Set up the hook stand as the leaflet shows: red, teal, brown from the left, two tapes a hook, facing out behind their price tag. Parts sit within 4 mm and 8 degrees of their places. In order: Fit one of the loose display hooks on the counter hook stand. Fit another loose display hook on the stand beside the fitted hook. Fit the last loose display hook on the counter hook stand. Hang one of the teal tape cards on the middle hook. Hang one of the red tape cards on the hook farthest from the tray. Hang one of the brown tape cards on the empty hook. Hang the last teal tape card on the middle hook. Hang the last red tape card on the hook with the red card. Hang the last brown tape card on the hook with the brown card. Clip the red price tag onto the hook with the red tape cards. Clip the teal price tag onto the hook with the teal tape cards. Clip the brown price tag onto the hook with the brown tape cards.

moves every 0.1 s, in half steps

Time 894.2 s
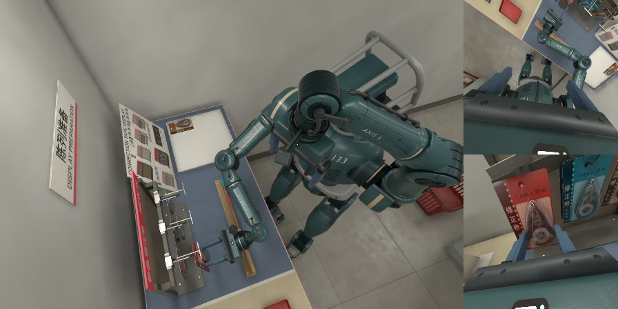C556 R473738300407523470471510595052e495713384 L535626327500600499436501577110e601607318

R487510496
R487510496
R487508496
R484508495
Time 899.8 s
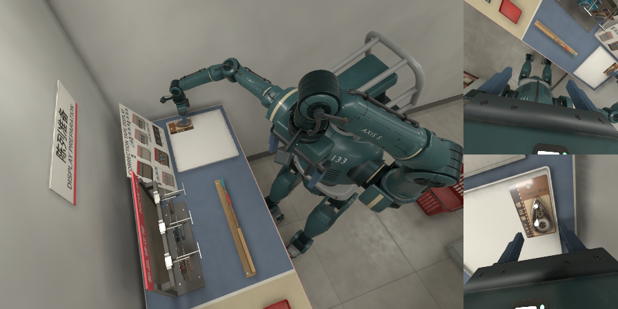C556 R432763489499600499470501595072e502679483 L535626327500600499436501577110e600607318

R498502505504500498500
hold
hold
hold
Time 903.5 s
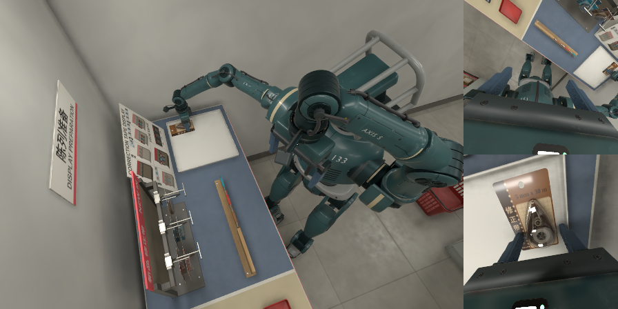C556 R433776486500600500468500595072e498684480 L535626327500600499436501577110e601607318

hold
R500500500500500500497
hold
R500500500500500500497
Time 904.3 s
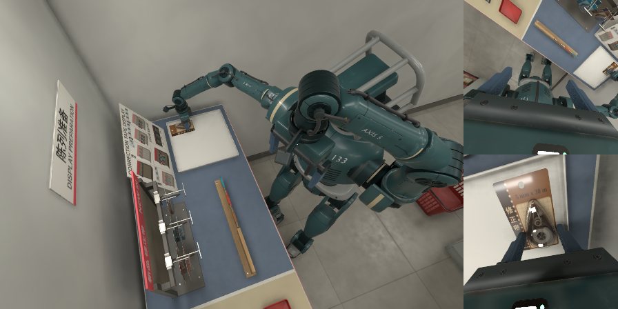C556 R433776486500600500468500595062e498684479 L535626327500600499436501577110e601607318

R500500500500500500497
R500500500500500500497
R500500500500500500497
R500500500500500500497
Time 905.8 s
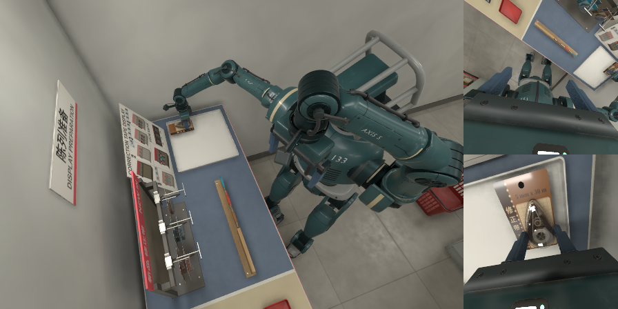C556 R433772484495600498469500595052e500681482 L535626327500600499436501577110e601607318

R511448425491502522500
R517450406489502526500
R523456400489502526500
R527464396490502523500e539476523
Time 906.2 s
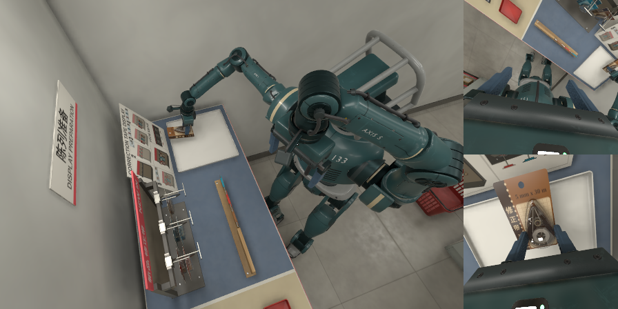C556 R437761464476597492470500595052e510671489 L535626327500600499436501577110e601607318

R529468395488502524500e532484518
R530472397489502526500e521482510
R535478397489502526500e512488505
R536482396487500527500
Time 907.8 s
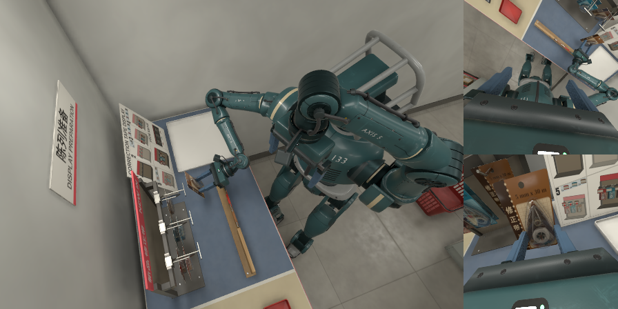C556 R463745374413539470471509595052e484698456 L535626327500600499436501577110e601607318

R505470401490502523500
R499476424490502521500
R495482451493502517500
R495490478e495502473
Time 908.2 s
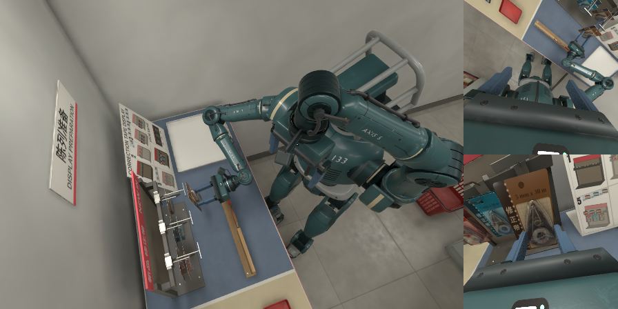C556 R462739357407523470472510595052e481706438 L535626327500600499436501577110e601607318

hold
hold
R501502502
hold
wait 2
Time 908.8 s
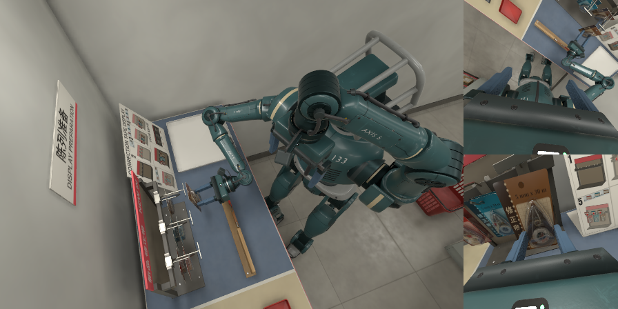C556 R462739357407523470472510595052e481705437 L535626327500600499436501577110e601607318

R489496497
R478494493
R473492491
R475492490
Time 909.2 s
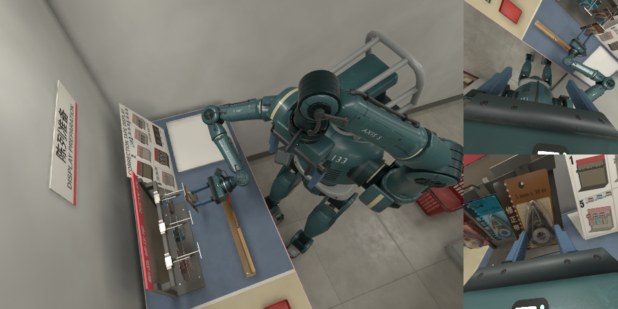C556 R459739356407523470472510595052e480704438 L535626327500600499436501577110e600607318

R480496492
R486502494
R487508496
R487510496
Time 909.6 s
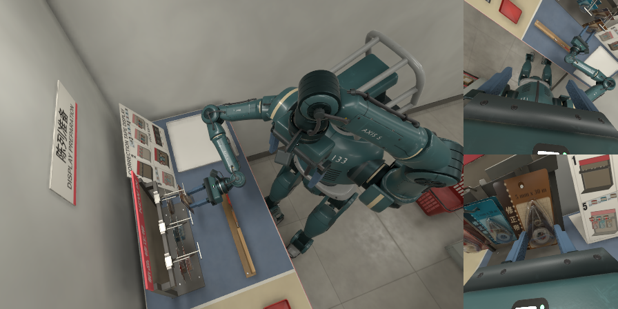C556 R455738354407523470472510595052e480704438 L535626327500600499436501577110e601607318

R487510496
R486508494
R486506494
R486506494501498502500
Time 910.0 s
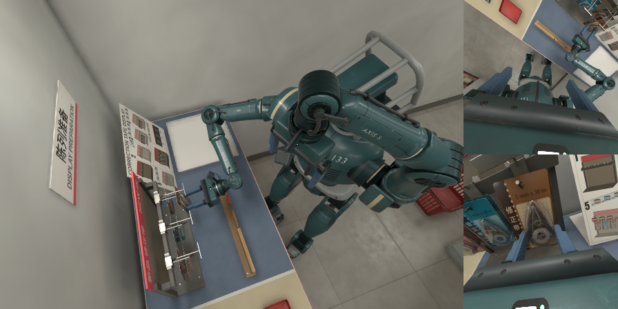C556 R451740353407523470472511595052e480704437 L535626327500600499436501577110e601607318

R473506491497500515500e501506488
R462506488491500527500e502512479
R463504485491500530500e502516479
R469502489492500524500e503514480
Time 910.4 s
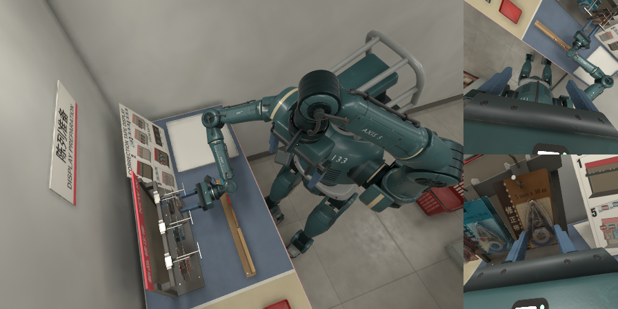C556 R444741351405506469470510595052e480706434 L535626327500600499436501577110e601607318

R484500495496500513500
R495500498
R500500500
hold
hold
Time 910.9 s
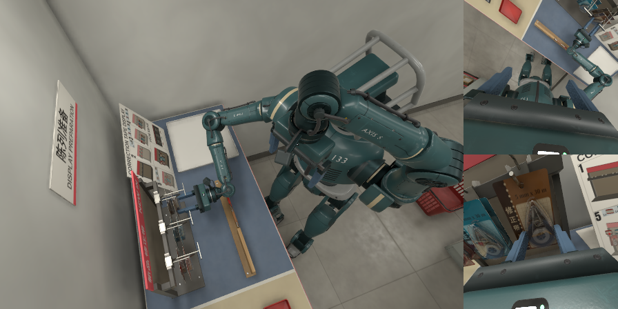C556 R442741350405500469469510595052e481707432 L535626327500600499436501577110e601607318

R500500500498500501518
hold
hold
hold
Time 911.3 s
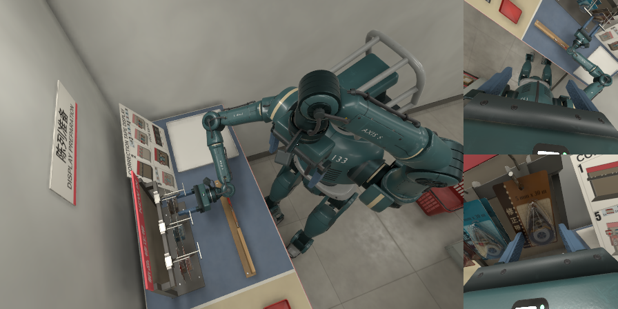C556 R442741350405499469469510595070e481708432 L535626327500600499436501577110e601607318

R503498501
R520496508
R536492513499500498500
R537492515497504490500
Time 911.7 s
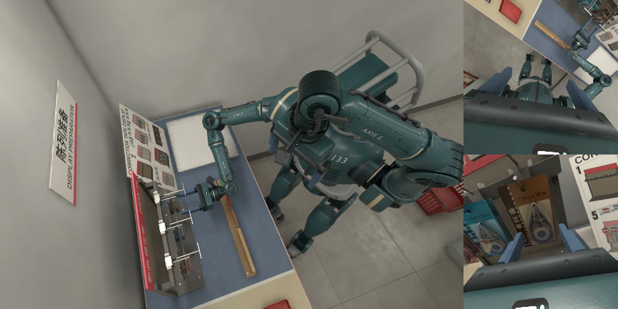C556 R446741351405500469469511595070e481708433 L535626327500600499436501577110e601607318

R527494513493508481500
R521498510489510474500
R518500509485510472500e498496501
R518500509484512470500
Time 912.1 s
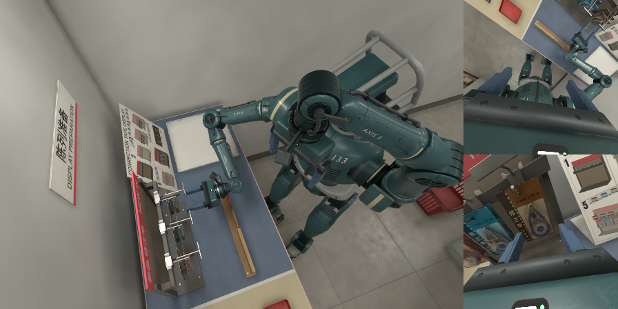C556 R452740354404514475478523595070e481708435 L535626327500600499436501577110e601607318

R519500511486512469500
R519500511486512469500
R519500511485512467500
R522500511485512467500
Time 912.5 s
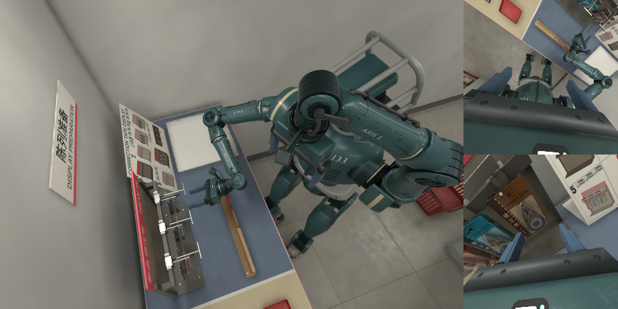C556 R456740356408535481494537593070e481708436 L535626327500600499436501577110e601607318

R522502511486512469500e498494510
R524502512486512469500e498492510
R524500512484512470500e499494512
R524500512486512469500
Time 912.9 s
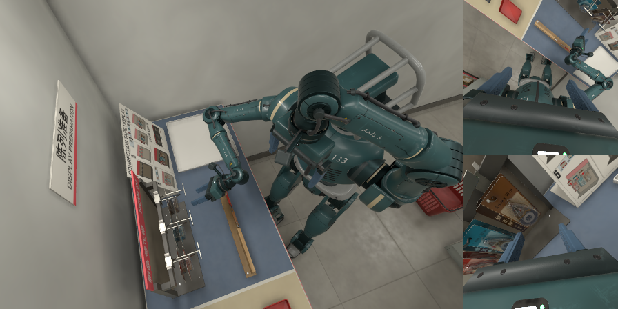C556 R461740358416552483510546588070e481706438 L535626327500600499436501577110e601607318

R526500511486510469500
R526502511485510467500
R527502513485512467500
R529504512486512469500
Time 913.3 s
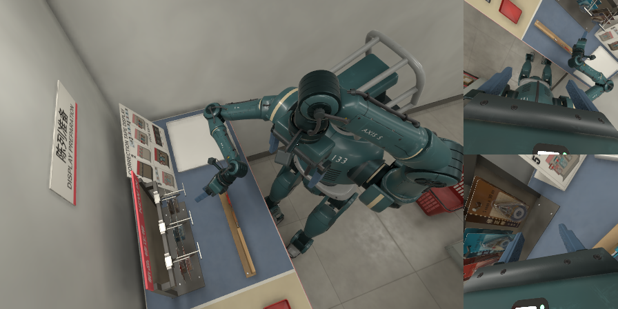C556 R466740361429569483529551581070e482706442 L535626327500600499436501577110e601607318

R529504512484512470500
R527504513484512468500
R529506512485512467500
R529508512486512469500e505488527
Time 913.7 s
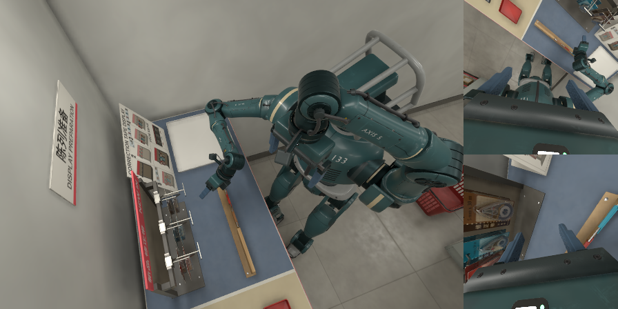C556 R474741364448583479551550570070e483705448 L535626327500600499436501577110e601607318

R531510511486510469500
R531510511486510469500
R529512512485512467500
R529514512485512467500
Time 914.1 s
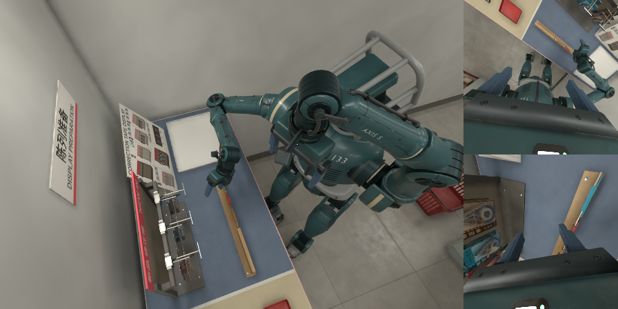C556 R480744366467590473568543560070e485703455 L535626327500600499436501577110e601607318

R528514510486512469500
R527516509486512469500
R525516510484512470500
R522518509484510468500
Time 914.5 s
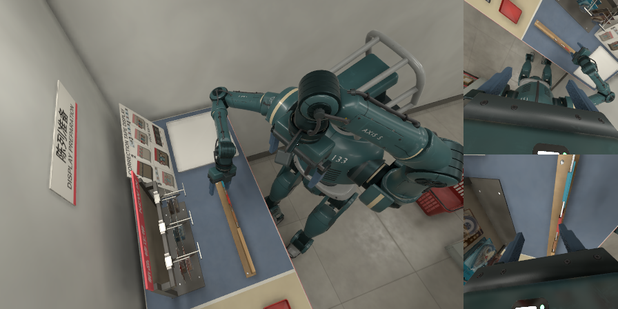C556 R486747368486592465582531548070e489700463 L535626327500600500436501577110e601607318

R522518507485510467500
R519518506486512469500
R518518504486512469500
R515516503486510469500
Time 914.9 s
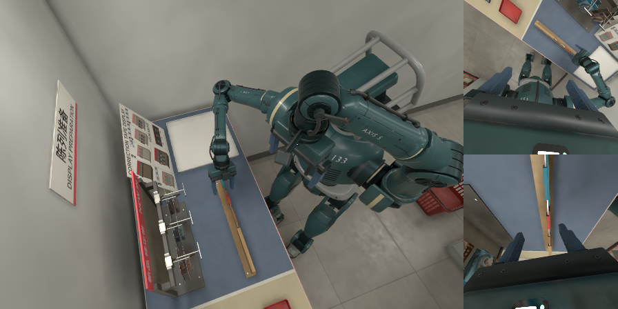C556 R491751370505589455591515538070e492697470 L535626327500600500436501577110e601607318

R513514503486510469500
R509510500487508475500
R504506498492506484500
R502502499
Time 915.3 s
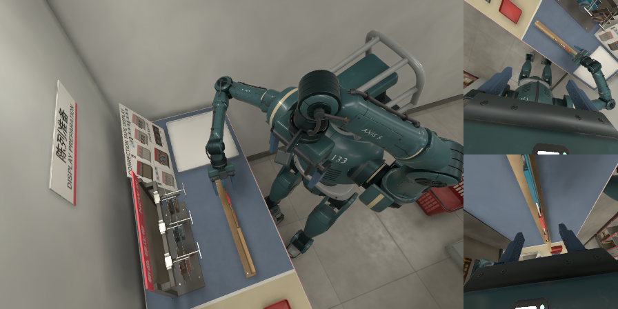C556 R493753370517582446595501532070e494695473 L535626327500600499436501577110e601607318

R500500500499500498500
hold
hold
hold
